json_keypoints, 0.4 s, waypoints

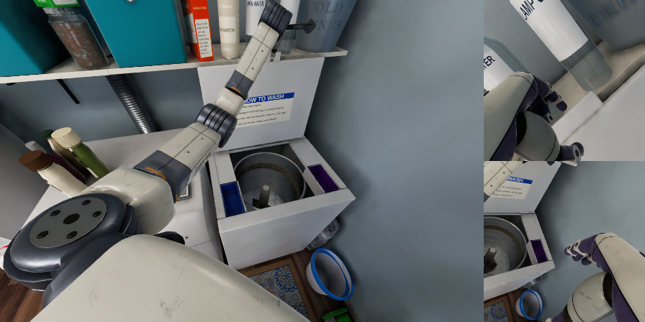R 308 51 1661, 0 0 -100, 100 0 0, 96, tips 15 -12 123, 21 106 124, 4 106 125, -13 107 122, -28 104 102. L 821 350 1474, 47 24 -85, -76 -39 -53, 30, tips 15 -16 124, 15 -78 125, 6 -43 74, -10 -40 66, -21 -39 60. Base. Head 33 47. Camera 117 43 1646, 57 37 -73, 54 -84 0
{"right": {"points": [308.4, 51.2, 1781.4, 250.4, 51.1, 1661.4, 366.4, 51.1, 1661.4], "thumb": [14.9, -12.0, 123.1], "index": [21.1, 105.6, 124.2], "middle": [3.9, 106.3, 125.3], "ring": [-12.6, 106.7, 121.6], "little": [-28.1, 104.4, 102.2]}, "left": {"points": [764.5, 321.3, 1575.7, 802.2, 340.1, 1460.6, 840.0, 359.5, 1487.0], "thumb": [15.2, -15.8, 124.1], "index": [15.1, -78.1, 125.5], "middle": [6.4, -43.5, 74.0], "ring": [-9.8, -40.3, 65.7], "little": [-21.5, -39.3, 59.5]}, "base": [0.0, 0.0, 0.000], "head": [0.570, 0.822]}

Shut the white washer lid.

{"right": {"points": [308.3, 50.8, 1781.5, 250.2, 50.8, 1661.6, 366.2, 50.8, 1661.5]}, "left": {"points": [774.1, 326.3, 1573.7, 812.1, 345.0, 1458.7, 849.9, 364.4, 1485.2], "thumb": [15.4, -16.6, 124.1], "index": [14.5, -78.7, 125.5], "middle": [6.4, -43.5, 74.1], "ring": [-9.9, -40.2, 65.6], "little": [-20.9, -39.6, 58.8]}}
